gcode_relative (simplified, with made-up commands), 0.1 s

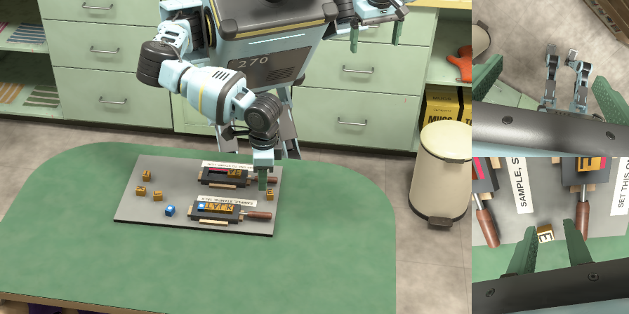R 609 -191 61, -2 0 -100, -96 29 1, 32. L 384 199 246, 0 0 -100, 0 -100 0, 110. Camera 1794 -603 1181, -74 22 -64, 29 96 -2

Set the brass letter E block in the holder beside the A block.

T1 G91 G1 X5.0 Y2.9 Z-0.5 A0.2 B-0.2 C1.0 S32.0
